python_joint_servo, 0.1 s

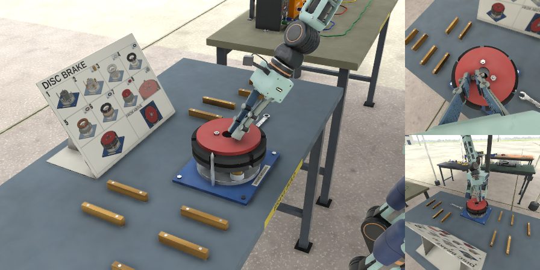R joints 9 29 37 127 50 -5 -74, 495 260 146, 42 39 -82, 69 -73 1, 16. Torso joints 395. Base. Camera 102 1173 758, 40 -74 -53, -89 -46 -3
arm.servo_j([0.158, 0.509, 0.653, 2.211, 0.864, -0.095, -1.300])
arm.gripper.move(0.016)
torso.move(0.395)
base.move(0.000, 0.000, 0.000)

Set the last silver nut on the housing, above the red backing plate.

arm.servo_j([0.160, 0.509, 0.656, 2.211, 0.863, -0.097, -1.299])
arm.gripper.move(0.023)
